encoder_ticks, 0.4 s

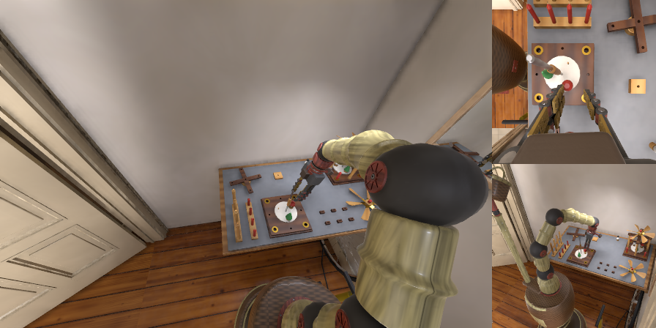R joints 13 1 34 95 15 56 -125, 515 -51 142, -5 23 -97, 98 22 1, 43. Torso joints 173. Base. Camera 54 193 825, 69 1 -72, 2 -100 0
2197,2056,2438,3130,2218,2690,629,43,173,0,0,2048

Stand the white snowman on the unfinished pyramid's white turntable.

2228,2157,2400,3017,2238,2680,885,43,173,0,0,2048
